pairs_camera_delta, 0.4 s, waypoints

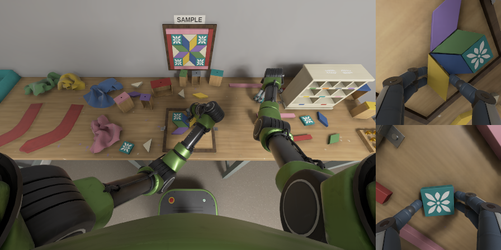R 478 -186 946, 0 50 87, -66 66 -37, 63, tips 0 -41 145, 12 39 146, -12 39 146. L 29 -30 842, -16 34 93, -68 -72 15, 38, tips 0 28 145, 12 -27 147, -12 -27 146. Base. Head 0 60. Camera 747, 0 -50 -87

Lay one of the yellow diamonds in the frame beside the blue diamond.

R: position x=+0 y=+0 z=+0 grip=-22 thumb thumb_x=+0 thumb_y=+6 thumb_z=+0 index index_x=+0 index_y=-6 index_z=+0 middle middle_x=+0 middle_y=-6 middle_z=+0 | L: position x=+0 y=+0 z=+0 grip=+9 thumb thumb_x=+0 thumb_y=+4 thumb_z=+0 index index_x=+0 index_y=-5 index_z=+0 middle middle_x=+0 middle_y=-5 middle_z=+0 | base forward=+0 left=+0 turn_left=+0.0 | head pan=+0.2 tilt=+0.0
